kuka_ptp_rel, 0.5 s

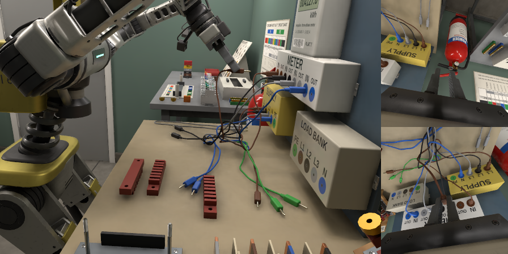R joints 127 7 -101 99 86 -86 100, 462 20 241, 64 -12 -76, 17 99 -1, 12. L joints 137 72 -111 112 89 -74 35, 482 326 266, 64 -5 -77, 8 100 0, 21. Torso joints 356. Base. Camera 306 -764 334, 5 95 -32, 100 -4 4

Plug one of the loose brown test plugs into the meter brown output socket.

R: PTP_REL {A1 -7.62, A2 -4.65, A3 -1.67, A4 -18.27, A5 -4.79, A6 6.93, A7 -15.25}
R: GRIP(0.5)
L: PTP_REL {A1 0.10, A2 0.04, A3 0.04, A4 0.15, A5 -0.01, A6 -0.10, A7 0.10}
